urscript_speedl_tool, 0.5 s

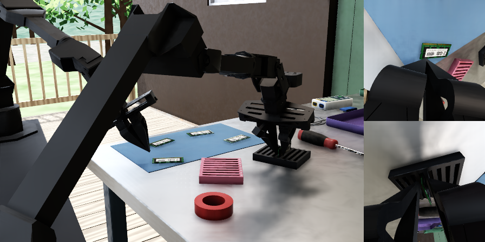R 206 282 786, 26 91 33, -80 1 60, 14. L -84 277 797, 49 87 -3, 87 -49 -4, 0. Camera 313, -1 26 96, 100 2 0

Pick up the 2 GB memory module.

speedl(in_tool([-0.018, 0.022, -0.105, -0.14, 0.03, 0.60]), a=5) # right
rq_move(172) # right
speedl(in_tool([0.000, 0.000, 0.000, 0.00, 0.00, 0.00]), a=5) # left
rq_move(255) # left
